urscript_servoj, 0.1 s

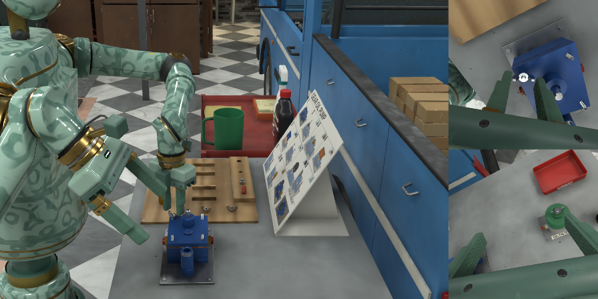R joints -5 61 53 141 120 -127 -98, 352 -431 345, 68 -2 -73, -15 -98 -12, 110. L joints 87 17 -103 110 -132 94 120, 359 24 88, 1 0 -100, 80 -60 1, 32. Torso joints 380. Base. Camera 438 -1152 763, 3 91 -40, 100 -3 1
servoj([-0.0849, 1.0654, 0.9254, 2.4562, 2.0993, -2.2104, -1.7146]) # right
rq_move(0) # right
servoj([1.5132, 0.2998, -1.7973, 1.9237, -2.3012, 1.6401, 2.0980]) # left
rq_move(181) # left
set_torso([0.380])
set_base([0.000, 0.000, 0.0000])

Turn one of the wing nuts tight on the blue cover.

servoj([-0.0854, 1.0664, 0.9271, 2.4563, 2.1012, -2.2107, -1.7133]) # right
servoj([1.4400, 0.3155, -1.7181, 1.9291, -2.3898, 1.7371, 2.5463]) # left
